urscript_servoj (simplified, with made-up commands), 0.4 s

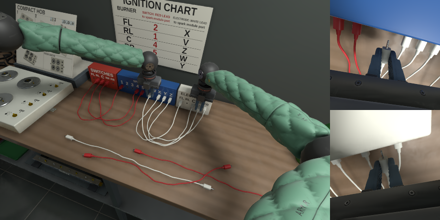R joints 84 44 -94 82 -94 80 -137, 908 -312 78, 1 0 -100, -7 -100 0, 14. L joints 94 15 -110 76 92 -69 61, 917 -43 80, 11 0 -99, -1 -100 0, 14. Torso joints 840. Base. Camera 231 -292 663, 71 16 -69, 29 -96 7
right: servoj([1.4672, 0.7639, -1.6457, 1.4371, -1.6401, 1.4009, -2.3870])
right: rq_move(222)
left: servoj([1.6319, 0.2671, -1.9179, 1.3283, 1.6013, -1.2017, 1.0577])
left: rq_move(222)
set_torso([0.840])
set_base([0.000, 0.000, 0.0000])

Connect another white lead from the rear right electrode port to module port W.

right: servoj([1.4396, 0.7425, -1.6524, 1.3936, -1.6551, 1.3669, -2.4330])
right: rq_move(255)
left: servoj([1.5922, 0.2444, -1.9186, 1.2752, 1.5800, -1.1726, 1.0119])
left: rq_move(255)
set_torso([0.843])
set_base([0.000, 0.000, -0.0005])
